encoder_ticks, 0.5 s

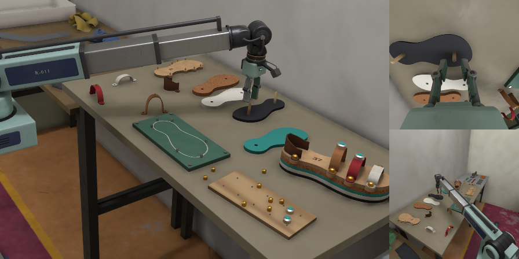R joints 29 100 210 210 0 -100 54, 811 -417 80, 0 0 -100, -99 -13 0, 32. Torso joints 701. Base. Camera -339 -1517 795, 56 68 -48, 79 -61 7
2375,3185,210,210,2049,912,2662,32,701,0,0,2048

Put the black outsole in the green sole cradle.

2375,3170,210,210,2049,923,2660,32,701,0,0,2048
